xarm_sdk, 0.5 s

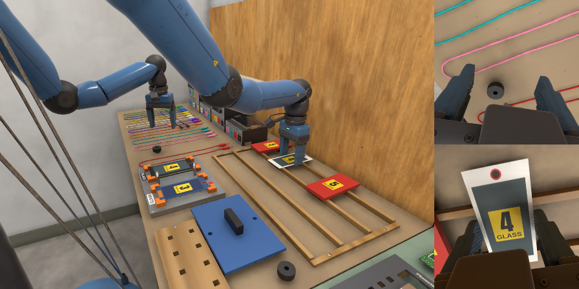R 592 -407 12, 0 0 -100, -60 -80 0, 65. L 520 80 76, 0 0 -100, 35 -94 0, 76. Base. Camera -176 -556 405, 79 45 -42, 48 -88 -2
right.set_servo_cartesian([592.5, -407.4, 11.8, 179.8, -0.1, -36.9])
right.set_gripper_position(590)
left.set_servo_cartesian([519.6, 80.2, 76.1, 180.0, -0.2, 20.7])
left.set_gripper_position(689)
base.move(0.0, 0.0, 0.0)

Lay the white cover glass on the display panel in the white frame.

right.set_servo_cartesian([570.2, -391.9, 25.7, 179.8, -0.1, -36.9])
right.set_gripper_position(545)
left.set_servo_cartesian([519.5, 80.1, 76.1, 180.0, -0.2, 20.7])
base.move(0.0, 0.1, 0.0)
